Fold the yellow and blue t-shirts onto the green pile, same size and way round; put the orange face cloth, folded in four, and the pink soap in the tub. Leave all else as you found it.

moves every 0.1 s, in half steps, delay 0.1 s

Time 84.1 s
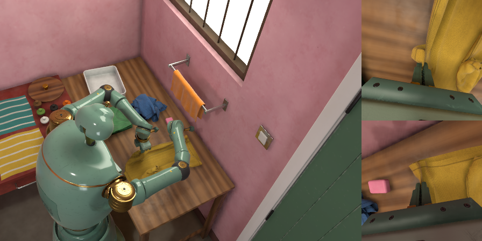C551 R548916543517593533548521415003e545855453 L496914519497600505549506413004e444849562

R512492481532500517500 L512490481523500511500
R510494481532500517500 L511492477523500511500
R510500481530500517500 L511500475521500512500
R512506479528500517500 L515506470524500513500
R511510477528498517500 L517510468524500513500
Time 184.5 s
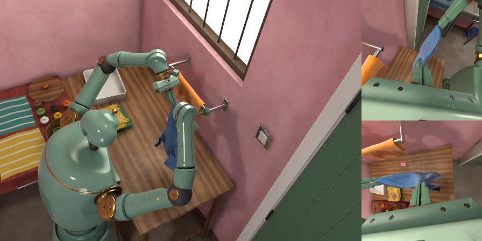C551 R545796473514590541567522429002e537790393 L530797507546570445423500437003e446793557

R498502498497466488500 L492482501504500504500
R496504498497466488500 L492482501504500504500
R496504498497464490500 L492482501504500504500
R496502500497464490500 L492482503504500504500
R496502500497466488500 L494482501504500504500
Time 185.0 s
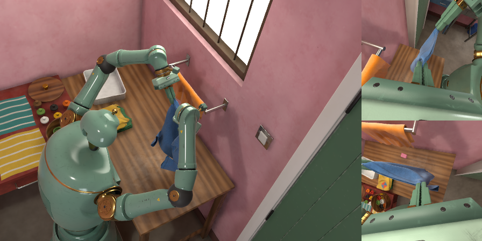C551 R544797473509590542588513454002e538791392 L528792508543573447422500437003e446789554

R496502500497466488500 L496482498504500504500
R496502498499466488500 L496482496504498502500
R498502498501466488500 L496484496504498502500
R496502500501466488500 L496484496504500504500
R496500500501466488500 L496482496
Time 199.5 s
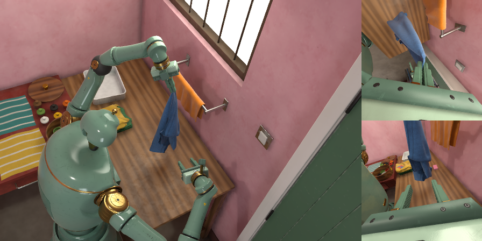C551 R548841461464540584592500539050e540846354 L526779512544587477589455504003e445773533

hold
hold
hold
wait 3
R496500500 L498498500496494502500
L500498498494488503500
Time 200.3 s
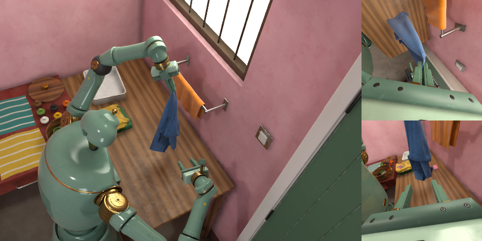C551 R548841461464540584592500539050e540846354 L526779511544587477589455505003e445773533

R494502501500504500500 L500498498491482505500
R492502501 L500498498489476505500
R490500503500504500500 L500498498487474506500
R490500503500504500500 L500498498487474506500
R492502503500506500500 L500498498487474508500
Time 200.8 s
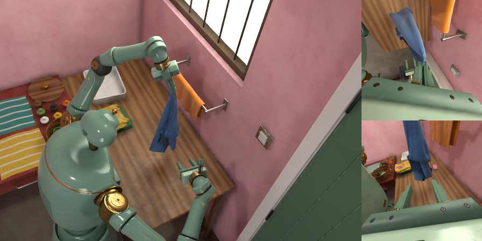C551 R546842462466540585593500537050e539846352 L527778511544587477589462526003e445773533

R492502503500506500500 L500498498487474508500
R492502503 L500498496489474507500
R490502503500504498500 L500498496489472505500
R492502503500506500500 L500498498487472506500
R492502501500504500500 L500498498487474508500
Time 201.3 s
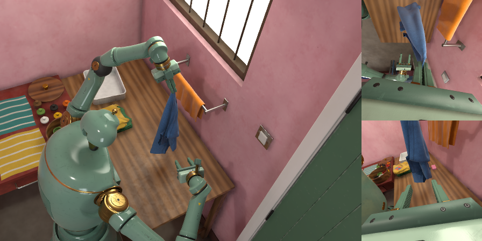C551 R545843462471541586595500532050e538846351 L527778510544587477581472551003e445773532

R492502503500504500500 L500500498487474508500
R492502503500504500500 L500500496487474508500
R490502503500504500500 L500498498487474506500
R490502501500506500500 L500498498487474506500
R492502501 L500498498487474506500
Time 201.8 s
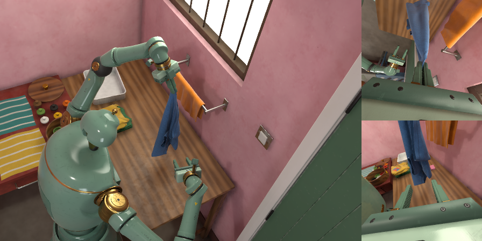C551 R543843463474541588596500528050e537845350 L527778510544587477568485572003e445773531

R492502503500504500500 L500498496487474508500
R492502503500504500500 L500498496487474508500
R490502503500504498500 L500498498489474505500e504504504
R492500503500504498500 L500498498491478505500
R494500503500504500500 L498500500492484503500
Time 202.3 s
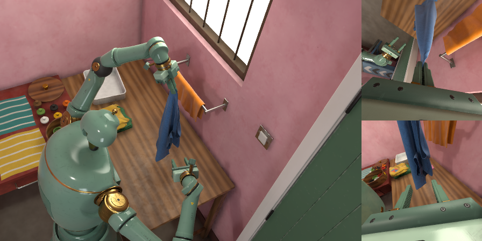C551 R541844464478541588597500524050e537845349 L528778509544587477550498587003e446773531

hold
L498496498498498500500
hold
hold
hold
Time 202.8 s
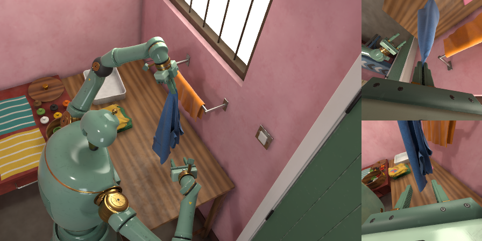C551 R540844464479541589597500523050e537845349 L528778509544587476546501589003e446773531

hold
hold
hold
hold
L498500500
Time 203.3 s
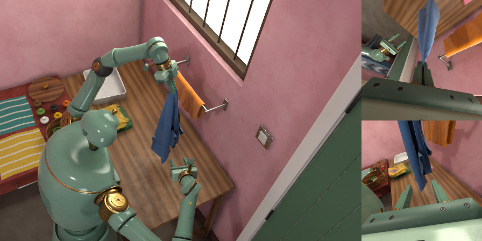C551 R540844464479541589597500523050e537845349 L528778509544587476546501589003e446773531

hold
hold
hold
hold
hold
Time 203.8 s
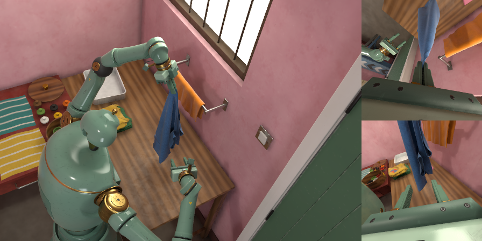C551 R540844464479541589597500523050e537845349 L528778509544587476546501589003e446773531

hold
hold
hold
hold
hold
hold
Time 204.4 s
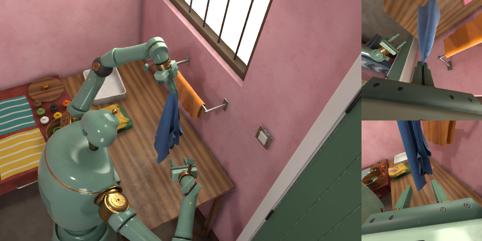C551 R540844464479541589597500523050e537845349 L528778509544587476546501589003e446773531

hold
hold
hold
hold
hold
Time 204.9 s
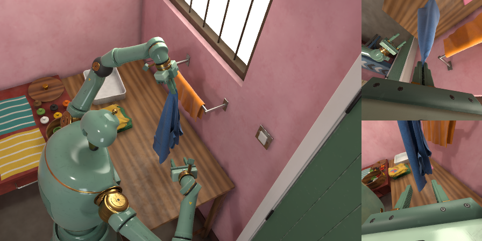C551 R540844464479541589597500523050e537845349 L528778509544587476546501589003e446773531

hold
hold
R503494508500500500488
R506490519
R512484533500502500500
R515480541
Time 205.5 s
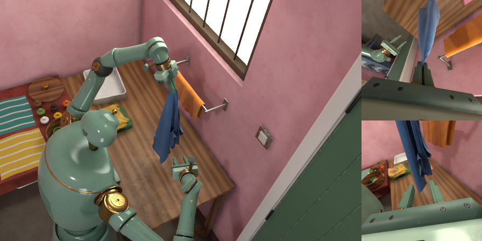C551 R542843468479541589597500523038e540846353 L528778509544587476546501589003e446773531

R517478544500504500500e529492545
R517478544
R517476544502504498500
R517478544
R512482537
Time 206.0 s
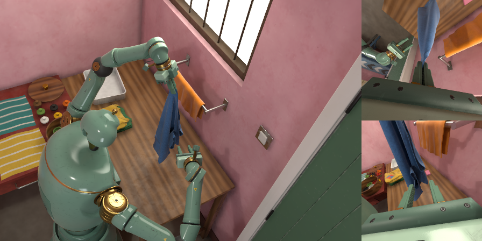C551 R547837480481541589598500521038e547844366 L528778509544587476546501589003e446773531

R509486525500502500500
R503492512
hold
hold
hold
hold
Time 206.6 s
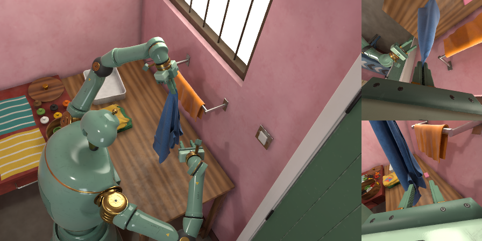C551 R548836483482541590598500520038e549843369 L528778509544587476546501589003e446773531

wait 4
R499500506500498500500
R498502514500496500500
R494504523500492500500
R493506527500490500500
R493508529500490500500
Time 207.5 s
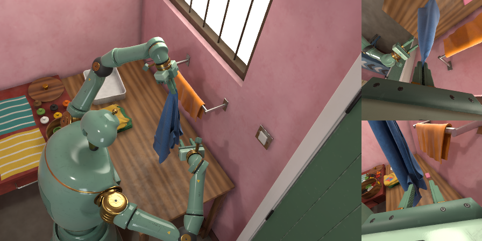C551 R547837488477541588597500525038e550844374 L528778509544587476546501589003e446773531

R493508531502492500500
R491508531502492500500
R491508529500494500500
R491510527500496500500
R491510527
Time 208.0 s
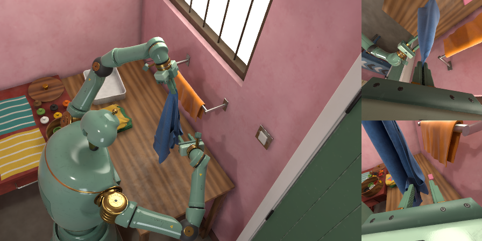C551 R545839496472540587595500531038e552846383 L528778509544587476546501589003e446773531

R489510529
R489510527
R492510521
R494508515
R497502508
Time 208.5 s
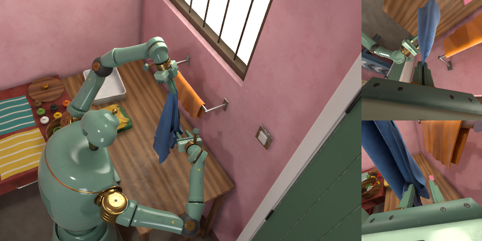C551 R543842502472540587595500531038e553847388 L528778509544587476546501589003e446773531

hold
hold
hold
hold
hold
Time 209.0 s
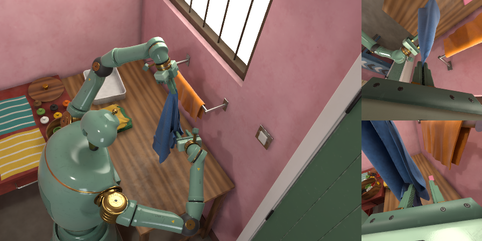C551 R543842503472540587595500531038e553847388 L528778509544587476546501589003e446773531

R498500498500500500462
hold
hold
R500498500
hold
R498498500
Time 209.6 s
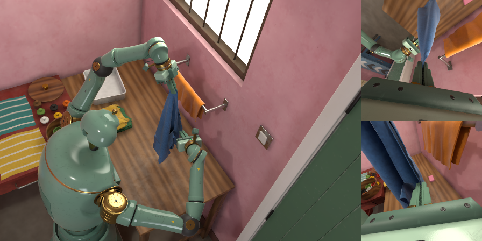C551 R543842503472540587595500531003e553847388 L528778509544587476546501589003e446773531

hold
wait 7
R500496496 L496498500504506498500
R499494490498498500500 L494500501508514497500
R498490486496498498500 L492502501509522495500
R500488484494498499500 L490504503513528494500
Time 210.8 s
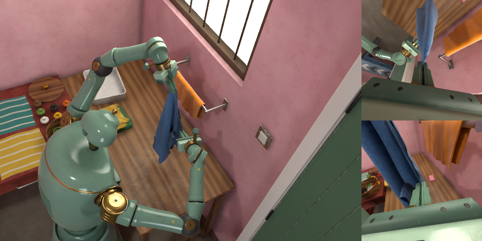C551 R543841501471542586595500532003e553846387 L527779509544587476554496584003e446773532

R500488482494498499500 L491504505515532492500
R502486480494498499500 L488504503515534492500
R500486480496498496500 L488506501515534492500
R500486482496498496500 L488504501515532494500
R500488482494498499500 L490504503515532494500
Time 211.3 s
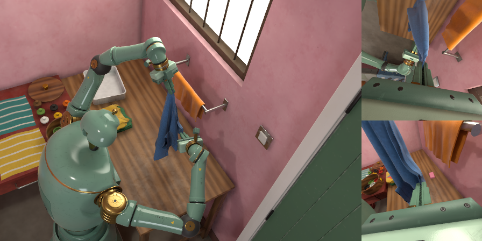C551 R544838496471546584594499533003e553842385 L525780510543587476575481563003e444774535

R500488480494496499500 L490504503515532492500
R500486480494496499500 L490504503513534492500
R500486482494498499500 L488504503513534492500
R500486482494498499500 L488504503515532492500
R498486480494498499500 L488504503515532492500
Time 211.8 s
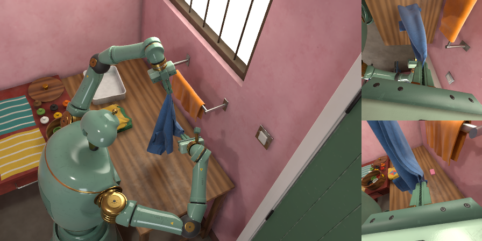C551 R544835491469551580593501535003e553839383 L522782511542587475588468535003e442775538

R498484480494498497500 L488504503515534492500e502510518
R498484480494498497500 L488504503513534494500
R496482482494496497500 L488504503513532494500
R496480480494496497500 L488504501513534492500
R496480480494498497500 L486504502513534492500
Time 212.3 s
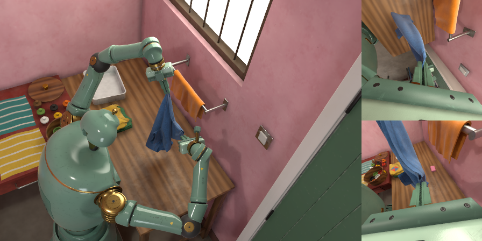C551 R544830486469556576593500538003e552834381 L519783512540588475591459502003e441777542

R494480481492498497500 L486504504511534493500
R494480481492498497500 L486504504511534493500
R494480481494498497500 L487504506513534492500
R496480480494498497500 L487502506513534494500
R496480480492496497500 L486502504513534494500
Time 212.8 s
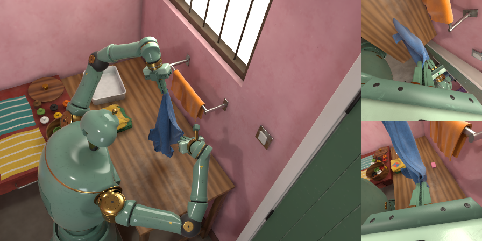C551 R543825481470562572592500539003e551829380 L516784514538588473584455469003e439778544

R496480480492496497500 L488504503513532492500
R494480481492498499500 L486506504513532492500
R494480481494498497500 L486504504513534492500
R494480483494498497500 L486502504511534493500
R494480483494498497500 L488502503511534493500
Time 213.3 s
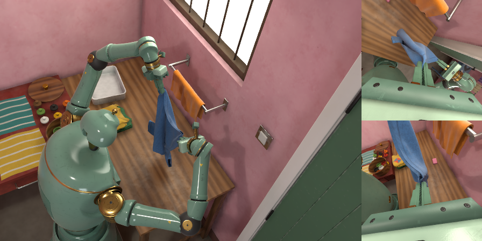C551 R542820476470568567591500541003e551823380 L513786515536589472567455441003e438779547

R492480485492498497500 L486504504509534493500
R492480485492498497500 L486504502509536493500
R490480487494498497500 L486504504509536493500
R490480485494496497500 L486504504509534493500
R490480485494496497500 L486504504509534493500
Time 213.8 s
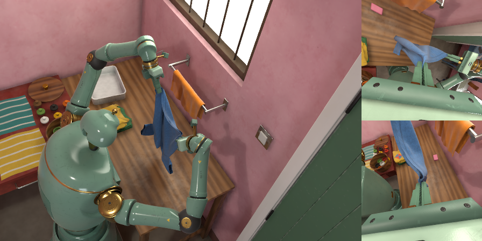C551 R540815472470573562590500543003e549818380 L510787516533589470541457419003e436780549

R490480487494498497500 L486504504509534493500
R492482487494498497500 L486504502509534491500
R492480485492498497500 L486504502509536491500
R490480485492498497500 L486502504509536493500
R490480485494498497500 L486504504509534493500
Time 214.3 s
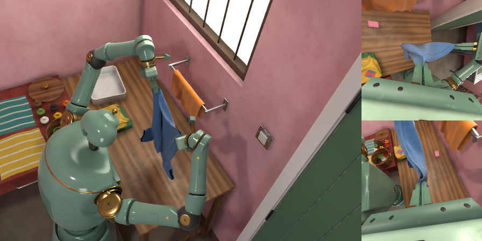C551 R538810468471577557590501544003e548812381 L507789517530590467509463408003e435782551

R490480485494498497500 L486504504509534493500
R490480487494498497500 L486504504509534493500
R491480489493498495500 L486504504509534491500
R493482489491498495500 L486504502507534491500
R491482489492496497500 L486504502507536491500
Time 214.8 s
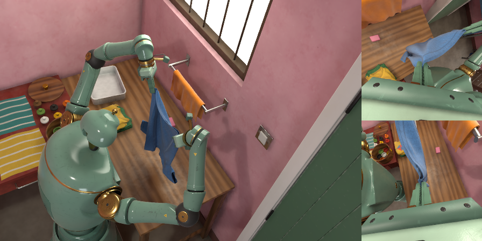C551 R536805465474582551589500546003e546807382 L503790518527590466478472407003e434783553

R489482489494496497500 L486504502507536491500
R491482489494498497500 L488504501507534489500
R491480489494498497500 L486504502507534489500
R489480491493498495500 L486504502509534489500
R489482491493498495500 L486504502509534489500
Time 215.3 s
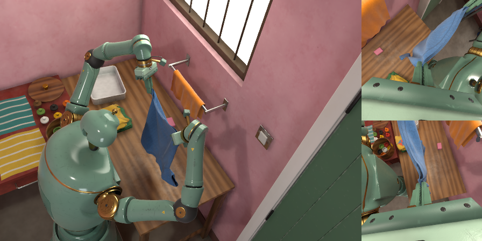C551 R534800463475585546588500548003e543801383 L500791518525590465447482417003e432785556

R489482491494498497500 L486504500507534491500
R491482489494498497500 L486504500507536491500
R493482491494498497500 L486504502507536489500
R491482491492498497500 L486504502507534489500
R489482491492498497500 L486502502507532491500
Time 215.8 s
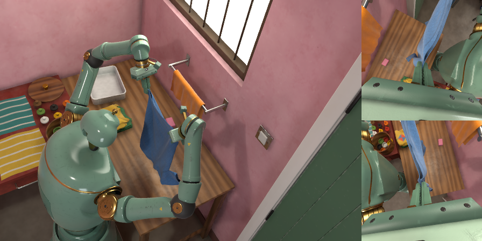C551 R531796460477589540587501549003e540795385 L497793518523590464422494437003e430786557

R491484491494498497500 L490502501507528493500
R495488492498498496500 L492502499505520493500
L496502498502510496500
L498500500
hold
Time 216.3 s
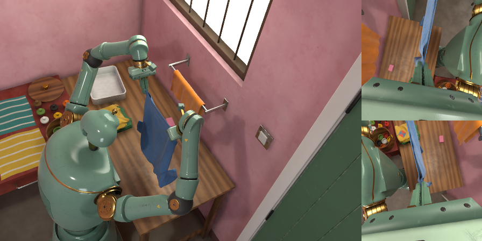C551 R530794459479590537587500550003e538792385 L495794519522591464414500449003e430787558

hold
hold
hold
hold
hold
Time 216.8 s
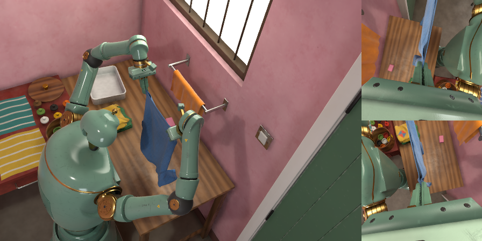C551 R530794459479590537587500550003e538792385 L495793519522591464414500449003e430787558

hold
hold
hold
hold
hold
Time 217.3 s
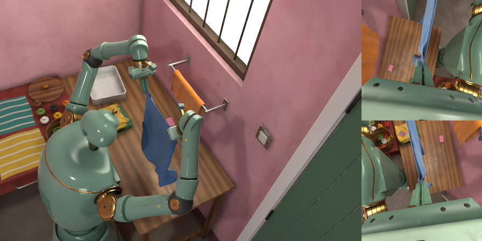C551 R530794459479590537587500550003e538792385 L495793519522591464414500449003e430787558

hold
hold
hold
hold
hold
hold
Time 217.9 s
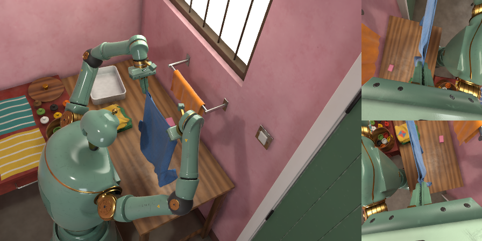C551 R530794459479590537587500550003e538792385 L495793519522591464414500449003e430787558

hold
hold
hold
hold
hold
hold
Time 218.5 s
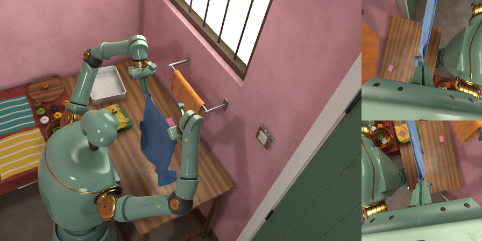C551 R530794459479590537587500550003e538792385 L495793519522591464414500449003e430787558

hold
hold
hold
hold
hold
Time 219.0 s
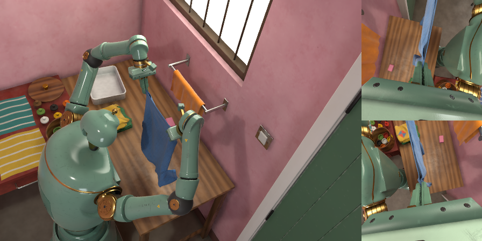C551 R530794459479590537587500550003e538792385 L495793519522591464414500449003e430787558

hold
hold
hold
hold
hold
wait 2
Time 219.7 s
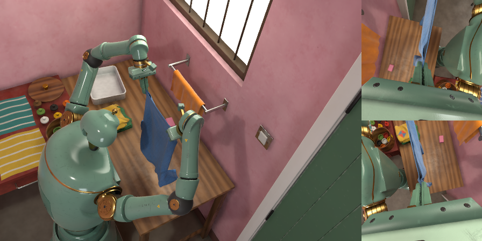C551 R530794459479590537587500550003e538792385 L495793519522591464414500449003e430787558

hold
hold
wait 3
R489502495498498500500 L490502497
R479506492498498502500 L479506492500502502500
R468510487498500502500 L468510487500502504500
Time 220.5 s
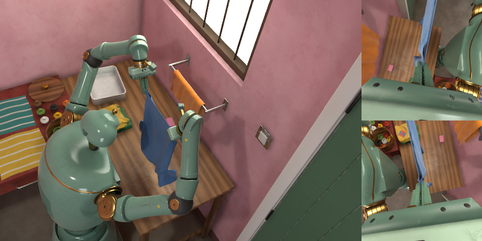C551 R529794459478591536586501551003e538793385 L494794518521591464414500449003e429787559

R462514484496500502500 L462512484498500504500e475506511
R460514482496500504500 L458514485498500504500
R458514483496500504500 L456516485498502504500
R458514483496500504500 L458516485498502504500
R460514482496498504500 L460516484499500506500e492520517
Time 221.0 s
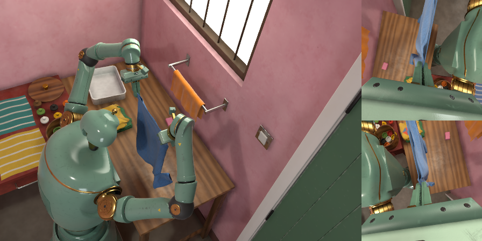C551 R519798455476591534586504550003e540796382 L484798514518591463414496450003e422790562

R462516482496498504500 L460514484e494522517
R464516484 L464514484498500504500e489516513
R466516486498500502500 L468516483498502504500
R468514483 L470516485
R474516485498500502500 L472516487498500502500
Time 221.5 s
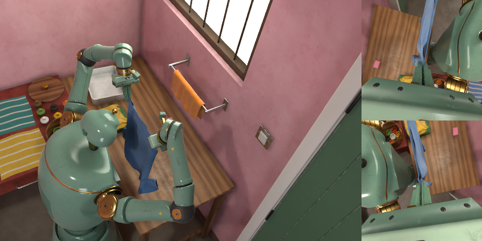C551 R510802451474591532586507550003e541798380 L475802510515591462414493450003e420794566

R476516487 L474516487
R476516487498498502500 L474516487
R474516485 L474516487
R474516485498500502500 L476516487498500502500
R476516485 L476516487
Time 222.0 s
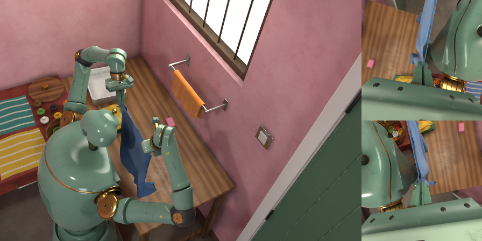C551 R503807447472591531586509551003e542801378 L468807507514591461414492450003e417797568

R478518486500500502500 L477518489498502502500
R481518488 L479518488
R487518491 L485518492
R491518495 L491518495
R496520498 L496520498
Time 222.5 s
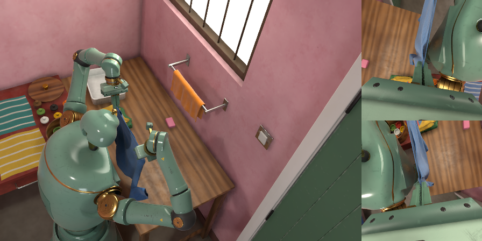C551 R499812444472591531586510550003e543804376 L464812504513591460414490450003e414800569

R500520500 L500522500
R504522502e501510490 L504522504502500500500
R506524503 L507522505502500498500e492504501
R513526507502500498500 L513524507502500496500e490506503
R517528510502500496500 L517528510502500496500e499512506
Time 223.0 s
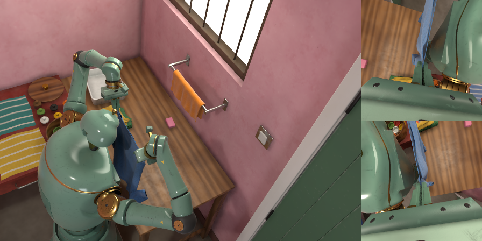C551 R500818445472591531586510550003e544807374 L465818504513591461414491450003e413802571

R526530515504500496500 L526532515502500496500
R532532519503500494500 L532534519504500496500
R534534518503500494500 L534534520503500494500
R534536520503500494500 L534534520503502494500
R536538520504500496500 L534536520503502494500
